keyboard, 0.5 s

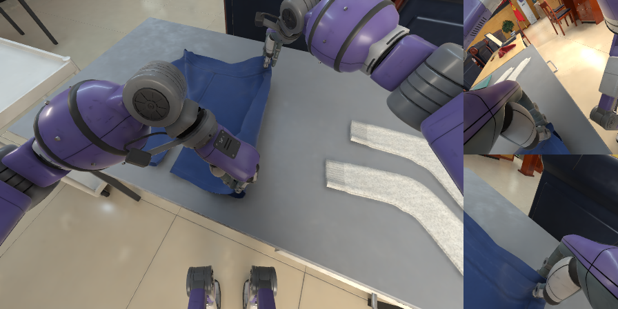R 109 368 555, -14 99 1, 6 0 100, 0, tips 13 38 124, 22 49 125, 3 48 126, -12 47 122. L 9 357 135, 6 100 -3, -94 7 35, 0, tips 18 -41 123, 22 -53 127, 4 -48 124, -12 -47 121. Base. Head 0 60. Camera 1190, 0 87 50, 100 0 0

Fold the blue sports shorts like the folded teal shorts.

R> a6 r7 w2 i1 e1 l1 L> a17 r21 w7
